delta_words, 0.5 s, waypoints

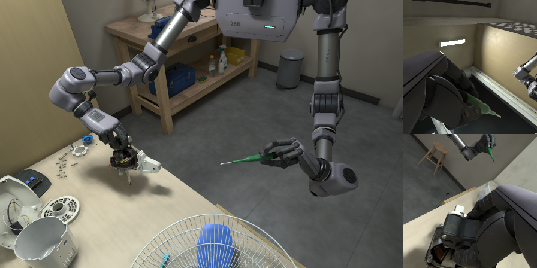R -302 584 654, 17 98 -9, 90 -19 -39, 36, tips 15 16 124, 22 66 125, 5 69 126, -12 43 55, -28 40 51. L 150 514 505, -99 12 -9, 15 93 -33, 9, tips 15 -33 124, 21 -57 125, 5 -56 125, -12 -43 56, -28 -40 50. Base. Camera 797, -3 65 76, 100 4 0

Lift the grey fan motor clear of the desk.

R right 49 up 3 near 54 ccw 6 close 15t503532491i499483495m500483493r500499501l500500500 L right 0 close 9t502480493i499511496m500508496r500500500l500501501 B497490446
